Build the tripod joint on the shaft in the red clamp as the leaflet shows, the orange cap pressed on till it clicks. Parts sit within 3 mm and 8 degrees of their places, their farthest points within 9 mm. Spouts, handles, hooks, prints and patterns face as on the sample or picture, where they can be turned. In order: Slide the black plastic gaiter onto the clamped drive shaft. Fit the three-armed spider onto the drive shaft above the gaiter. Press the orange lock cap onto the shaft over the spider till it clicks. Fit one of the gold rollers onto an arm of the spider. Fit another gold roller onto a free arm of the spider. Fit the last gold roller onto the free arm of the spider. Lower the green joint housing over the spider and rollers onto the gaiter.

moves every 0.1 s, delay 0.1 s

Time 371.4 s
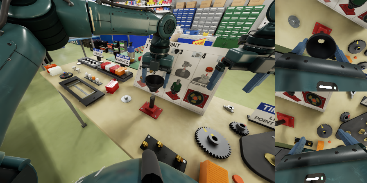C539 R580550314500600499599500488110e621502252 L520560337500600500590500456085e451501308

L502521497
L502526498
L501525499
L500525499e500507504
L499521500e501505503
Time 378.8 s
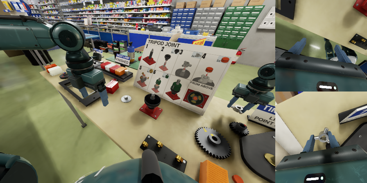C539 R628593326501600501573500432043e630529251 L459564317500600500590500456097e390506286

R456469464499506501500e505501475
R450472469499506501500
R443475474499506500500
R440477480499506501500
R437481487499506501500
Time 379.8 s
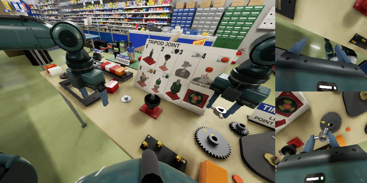C539 R570568305501600501556500417043e626515255 L459564317500600500590500456097e390506286

R435496518499506501500e455474548
R437498524500506501500e451480546
R440500532500506501500e448486543
R444503538500506502500
R452505544500505501500
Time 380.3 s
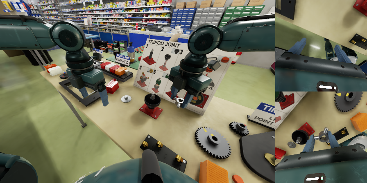C539 R541566314502600500548499412043e602502279 L459564317500600500590500456097e390506286

R462506546501505501500
R474506540501504501500
R484505531501503501500
R493503517
R497502506
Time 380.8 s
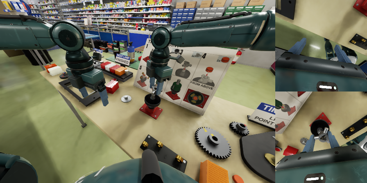C539 R521568337501600500539500408043e581505293 L459564317500600500590500456097e390506286

R499501501500500500500
hold
R500501500
R499508500
R499516500e498504503
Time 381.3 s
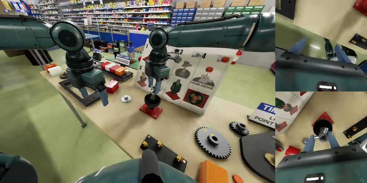C539 R520569338501600500539500408043e580506294 L459564317500600500590500456097e390506286

R499518500e498505503
R499515500e499505503
R499509500 L500500500
hold
hold
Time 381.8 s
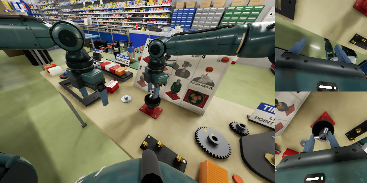C539 R520576338501600500539500408043e580508295 L459564317500600500590500456097e390506286

hold
R500504500
R500509500
R500512500499500500500
R500511500
hold
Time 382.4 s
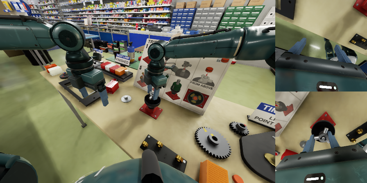C539 R520579338501600500539500408043e580510296 L459564317500600500590500456097e390506286

hold
hold
R500502500
R500501500500500500511
hold
hold
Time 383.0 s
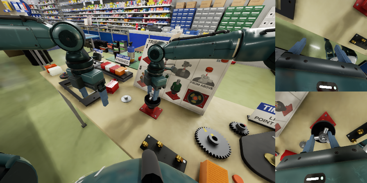C539 R520580338501600500539500408048e580510296 L459564317500600500590500456097e390506286

hold
R500497500
R500485500
R503473499
R518468494500498500500e516484486
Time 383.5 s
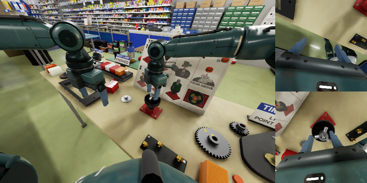C539 R520576338501600500539500408054e580509296 L459564317500600500590500456097e390506286

R537471489500495500500e531485479
R551479484500493500500
R559487481500492500500
R562493480500492500500
R562496480499492499500e547508464
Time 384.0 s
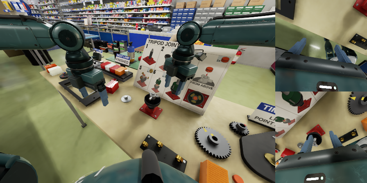C539 R543564331500600500549500413054e598504284 L459564317500600500590500456097e390506286

R562498480499492499500e542509462
R562498480500492499500e540513459
R563499480500493499500e537518457
R562500480500493499500e531521459
R560500481499492499500e526522461
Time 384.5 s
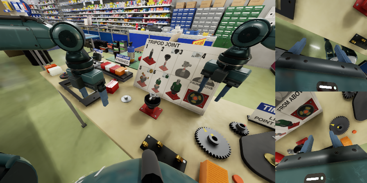C539 R573563321500600500560500420054e621511263 L459564317500600500590500456097e390506286

R555500482499493499500e521521464
R544501486500495499500e514517472
R531501490500496499500
R516500496
hold
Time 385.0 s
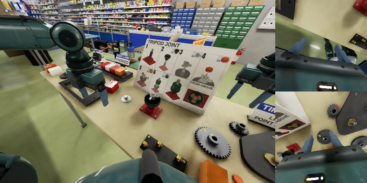C539 R599563311500600500569500427054e630522245 L459564317500600500590500456097e390506286

R500500501
R500500500
B500500499
R500500500 B496499493
B490499480
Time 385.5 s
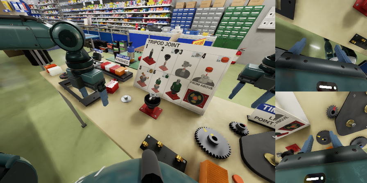C539 R600563311501600500569499427054e631522245 L459564317500600500590500456097e390506286

B483498465
B477497451
B471497441
B468497433
B465497428
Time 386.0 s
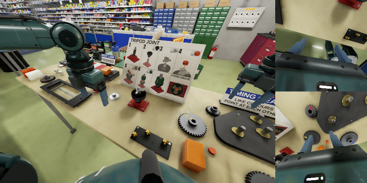C539 R599563311501600500569499427054e630522250 L459564317500600500590500456097e389506285

B464496426
B465496426
B467497431
B471497439
B475498448
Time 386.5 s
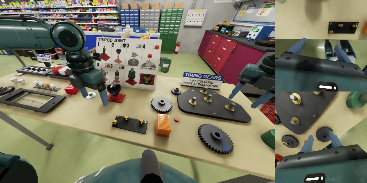C539 R599563311501600500569500427054e630522250 L459564317500600500590500456097e389506285

B481498461
B488498474
B495499489
hold
hold
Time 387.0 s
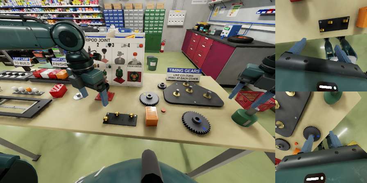C539 R599563312501600500569500427054e631522245 L459564317500600500590501456097e390506287

hold
hold
L515501503500498500460
L532503508500496500460
L549507513500495501460
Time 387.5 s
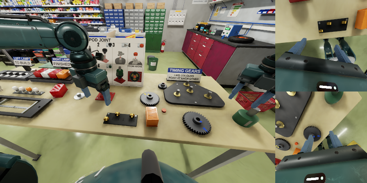C539 R600563312501600500569499427054e631522245 L463564318500600500591500458090e392505288

L560511515500493500460e556485532
L564515516501492500463
L565518516501492500500
L565521516501492499500e564506525
L565523517501492499500e565510520
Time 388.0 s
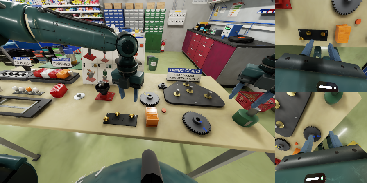C539 R599563311501600500569499427054e631522245 L492570324499600500595501468050e422500304

L564526517501492499500e565516516
L563528516501493499500e564522512
L559531515501493499500e561527507
L554533514501493499500e557530503
L540529510501494500500
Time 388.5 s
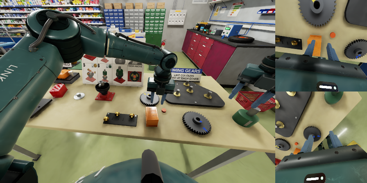C539 R599563311501600500569499427054e631522245 L526584332500600500598500482040e456509311

L526522507501496500500
L512512505
L504504502500499499500
hold
L499500500
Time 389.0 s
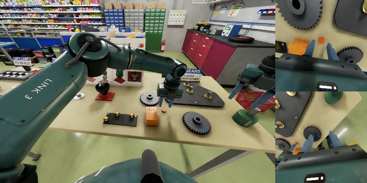C539 R599563311501600500569499427054e631522245 L539594335500600500599500489040e470519311

L499502500
L500511499
L501520498
L501523498
L500519500501500500500
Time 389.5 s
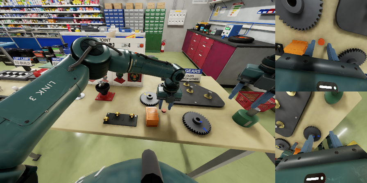C539 R599563311501600500569499427054e631522245 L539599334500600500599500489040e471521312

L500511500
hold
hold
L500499501500500500472
hold
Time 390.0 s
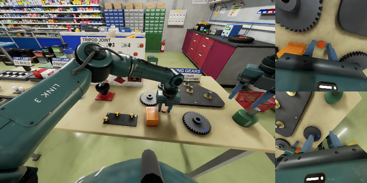C539 R599563311501600500569499427054e631522245 L539604334500600500599500489040e471524312

L500500500
hold
hold
hold
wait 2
L498486500500499500500e498489498
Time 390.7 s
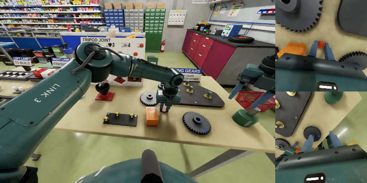C539 R599563311501600500569499427054e631522245 L539604334500600501599500489023e471524312

L494472502500498500500e493480497
L481461507500496500500
L466458511499494500500
L453462516499493500500
L446470518500493500500e453478500
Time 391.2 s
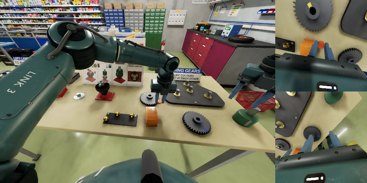C539 R599563311501600500569499427054e631522245 L528587338500600501600500496023e462514312

L443476519500493500500e452481497
L441480520500493500500e453487496
L440483520499493501500e454492494
L440486520499493501500e457496493
L439487521500493500500e458497491
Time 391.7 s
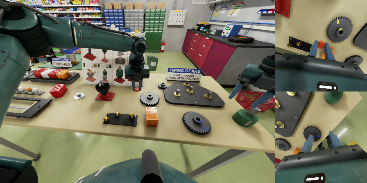C539 R599563311501600500569499427054e631522245 L497575349500600500600500509023e437506310

L439490521500493500500e461499490
L438490521500493501500e464501489
L439492521500493501500e469504490
L441493520500493500500e472505490
L445495519500493500500e477505491
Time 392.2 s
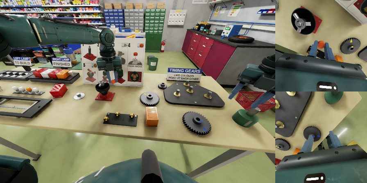C539 R599563311501600500569499427054e631522245 L465570361500600500598500521023e416506305

L456497515501495501500e483506494
L470499510501497501500e488508498
L485499505500498500500
hold
hold
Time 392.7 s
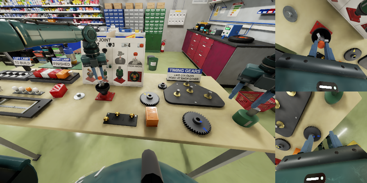C539 R599563311501600500569499427054e631522245 L447569367500600501596500529023e407509303

hold
hold
L500507501
L500513501501500501500
L500515500
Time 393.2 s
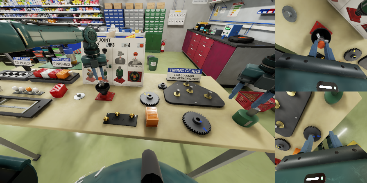C539 R599563311501600500569499427054e631522245 L447571367500600501596500529023e407510303

L500513500
L500514500
L500514501
L500513501
hold
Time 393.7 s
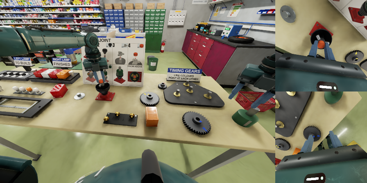C539 R599563312501600500569500427054e631522246 L447574367499600503596500529023e406512304

hold
L500509500
L500505500
L500502500500500500500
L500498500
hold
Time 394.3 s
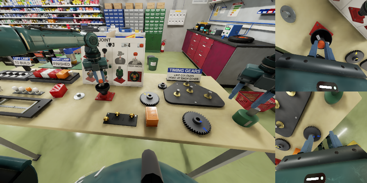C539 R599563311501600500569499427054e631522245 L447574367499600502596500528023e406511303

hold
hold
L500497500500500500511
hold
hold
hold
